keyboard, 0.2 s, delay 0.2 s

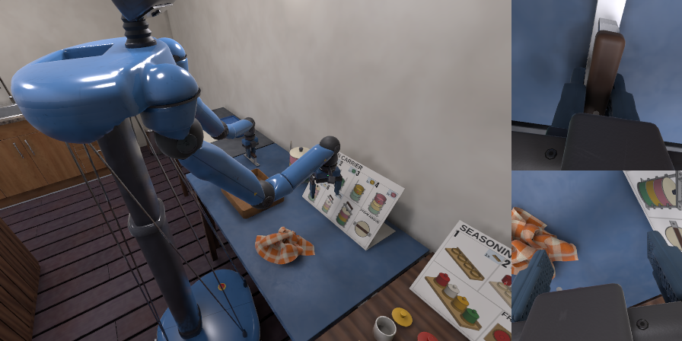R 242 717 851, 0 100 0, 99 0 13, 94. L -85 884 1460, -1 100 0, -86 0 -52, 24. Base. Camera 1749, -4 57 82, 100 6 0

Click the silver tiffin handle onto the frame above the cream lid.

L> d22 r36 s13 i1 q6 l2 x24
